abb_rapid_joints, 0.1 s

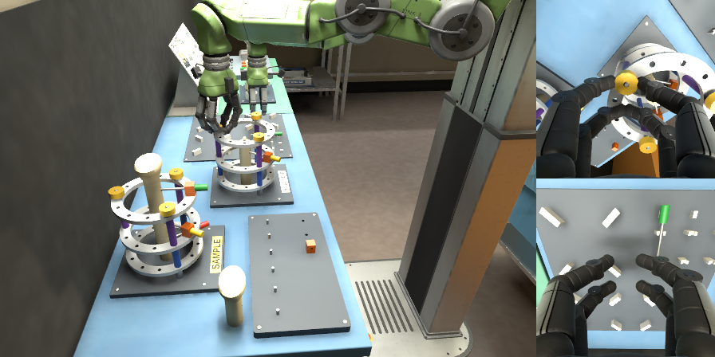R joints 19 -19 73 36 35 -110 -76, 469 -333 75, 0 0 -100, -3 100 0, 24, tips 18 -20 147, 18 20 146, -18 21 146, -18 -20 146. L joints -21 18 70 1 34 -109 97, 576 12 170, 0 1 -100, -76 -66 -1, 20, tips 18 19 146, 18 -18 147, -18 -5 142, -18 5 142. Torso joints 819. Base. Camera 524 857 564, -6 -84 -54, -100 8 0
T_ROB_R: MoveAbsJ [19.0,-18.8,72.9,36.4,35.2,-109.7,-75.5], vmax, fine, tool0;
T_ROB_R: g_MoveTo 24.3;
T_ROB_R: Set_thumb [18.3,-20.4,146.7];
T_ROB_R: Set_index [18.4,19.9,146.3];
T_ROB_R: Set_middle [-18.4,20.6,146.3];
T_ROB_R: Set_ring [-18.4,-20.2,146.3];
T_ROB_L: MoveAbsJ [-20.7,18.2,70.2,1.2,34.4,-108.6,96.5], vmax, fine, tool0;
T_ROB_L: g_MoveTo 20.4;
T_ROB_L: Set_thumb [18.0,18.6,146.3];
T_ROB_L: Set_index [18.4,-17.9,146.5];
T_ROB_L: Set_middle [-18.4,-5.2,141.7];
T_ROB_L: Set_ring [-18.4,5.2,141.7];
Set_torso [819.4];
Set_base [0.0,0.0,0.0];

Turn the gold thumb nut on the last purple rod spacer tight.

T_ROB_R: MoveAbsJ [19.0,-19.2,73.8,36.0,35.3,-109.9,-75.5], vmax, fine, tool0;
T_ROB_R: g_MoveTo 24.8;
T_ROB_R: Set_thumb [18.3,-20.7,146.8];
T_ROB_R: Set_index [18.4,20.2,146.4];
T_ROB_R: Set_middle [-18.4,20.9,146.4];
T_ROB_R: Set_ring [-18.4,-20.5,146.4];
T_ROB_L: MoveAbsJ [-20.5,17.6,70.3,2.5,35.3,-109.5,93.5], vmax, fine, tool0;
T_ROB_L: g_MoveTo 4.7;
T_ROB_L: Set_thumb [18.5,-12.8,128.4];
T_ROB_L: Set_index [18.4,26.0,117.7];
T_ROB_L: Set_middle [-18.4,24.2,120.8];
T_ROB_L: Set_ring [-18.4,-24.2,120.8];
Set_torso [817.2];
Set_base [0.1,0.0,0.0];
